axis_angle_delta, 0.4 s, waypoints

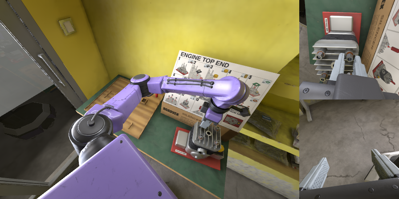R -100 -287 486, -82 0 -57, 0 100 0, 94. L 452 66 1034, 0 0 -100, 95 30 0, 22. Base. Head 48 50. Camera 102 57 1489, 43 47 -77, 74 -68 0

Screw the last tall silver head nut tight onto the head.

right position: 0.0 0.0 0.0
left position: 0.1 0.1 0.0; rotation: 0.00 0.00 1.00 12.2; gripper: 2.7
base: 0.0 0.0 0.0
